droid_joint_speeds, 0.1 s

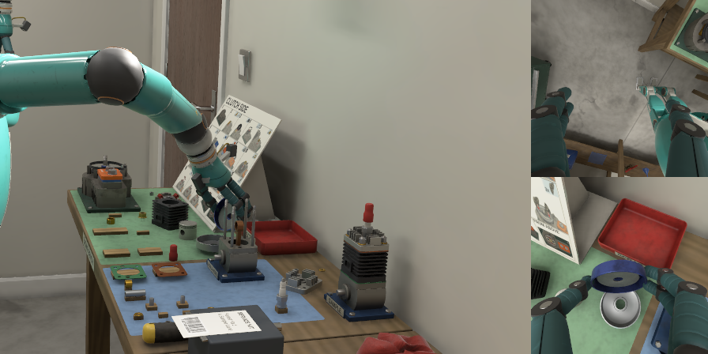R joints 75 94 -85 113 70 -39 130, 496 -389 81, 53 7 -84, 16 -99 1, 68, tips 0 -44 146, 12 41 146, -12 41 147. L joints 20 124 2 111 -54 91 -65, 308 407 303, 0 0 -100, 0 -100 0, 126, tips 0 75 145, 12 -74 147, -12 -74 147. Torso joints 486. Base. Camera -516 -1712 544, 63 75 -22, 77 -63 6

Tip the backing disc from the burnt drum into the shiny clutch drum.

[-0.57, 0.21, 0.16, 0.33, -1.53, 0.60, 1.26, 0.57, 0.000, 0.000, 0.000, 0.000, 0.000, 0.000, 0.000, 0.000, 0.000, 0.00, 0.00, 0.00, 0.00, 0.00, 0.00, 0.00, 0.00, 0.000, 0.000, 0.000, 0.000, 0.000, 0.000, 0.000, 0.000, 0.000, 0.000, 0.000, 0.000, 0.00]
